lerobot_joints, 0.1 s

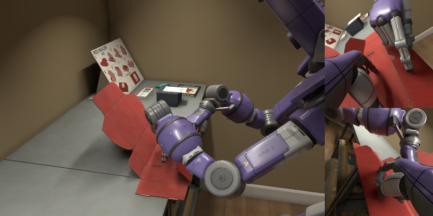R joints 61 14 -28 111 55 -78 -24, 486 41 828, 10 26 -96, 33 90 28, 0, tips 32 78 95, 33 108 121, 5 41 64, -10 37 60. L joints 76 27 -29 89 69 -85 -39, 565 107 815, 2 -2 -100, -32 95 -2, 65, tips 15 10 122, 15 -96 126, 6 -44 75, -10 -41 66. Torso joints 328. Base. Camera 152 1011 1385, 40 -84 -37, -90 -43 0
{"right_j1.pos": 61.1, "right_j2.pos": 14.2, "right_j3.pos": -28.2, "right_j4.pos": 110.6, "right_j5.pos": 55.0, "right_j6.pos": -78.2, "right_j7.pos": -24.0, "right_grip.pos": 0, "right_thumb_x.pos": 32.4, "right_thumb_y.pos": 77.7, "right_thumb_z.pos": 94.6, "right_index_x.pos": 32.7, "right_index_y.pos": 107.8, "right_index_z.pos": 121.4, "right_middle_x.pos": 5.1, "right_middle_y.pos": 40.6, "right_middle_z.pos": 63.6, "right_ring_x.pos": -10.4, "right_ring_y.pos": 37.5, "right_ring_z.pos": 59.5, "left_j1.pos": 76.5, "left_j2.pos": 27.2, "left_j3.pos": -29.1, "left_j4.pos": 88.7, "left_j5.pos": 68.6, "left_j6.pos": -85.4, "left_j7.pos": -39.2, "left_grip.pos": 67, "left_thumb_x.pos": 15.0, "left_thumb_y.pos": 9.7, "left_thumb_z.pos": 122.0, "left_index_x.pos": 15.1, "left_index_y.pos": -96.4, "left_index_z.pos": 126.1, "left_middle_x.pos": 6.3, "left_middle_y.pos": -43.7, "left_middle_z.pos": 74.7, "left_ring_x.pos": -10.3, "left_ring_y.pos": -40.5, "left_ring_z.pos": 65.9, "t1.pos": 327.9, "forward.pos": 0.0, "left.pos": 0.0, "turn_left.pos": 0.0}

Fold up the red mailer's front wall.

{"right_j1.pos": 56.9, "right_j2.pos": 19.1, "right_j3.pos": -23.0, "right_j4.pos": 114.8, "right_j5.pos": 60.3, "right_j6.pos": -76.6, "right_j7.pos": -26.3, "right_grip.pos": 0, "right_thumb_x.pos": 32.1, "right_thumb_y.pos": 77.8, "right_thumb_z.pos": 95.1, "right_index_x.pos": 28.7, "right_index_y.pos": 110.6, "right_index_z.pos": 121.2, "right_middle_x.pos": 5.1, "right_middle_y.pos": 40.1, "right_middle_z.pos": 64.1, "right_ring_x.pos": -10.6, "right_ring_y.pos": 37.5, "right_ring_z.pos": 58.9, "left_j1.pos": 75.2, "left_j2.pos": 27.1, "left_j3.pos": -29.5, "left_j4.pos": 87.8, "left_j5.pos": 68.1, "left_j6.pos": -84.5, "left_j7.pos": -40.0, "left_grip.pos": 66, "left_thumb_x.pos": 18.6, "left_thumb_y.pos": 8.8, "left_thumb_z.pos": 122.4, "left_index_x.pos": 15.8, "left_index_y.pos": -95.3, "left_index_z.pos": 126.4, "left_middle_x.pos": 6.3, "left_middle_y.pos": -43.7, "left_middle_z.pos": 74.6, "left_ring_x.pos": -10.3, "left_ring_y.pos": -40.5, "left_ring_z.pos": 65.8, "t1.pos": 327.2, "forward.pos": 0.1, "left.pos": 0.0, "turn_left.pos": 0.0}
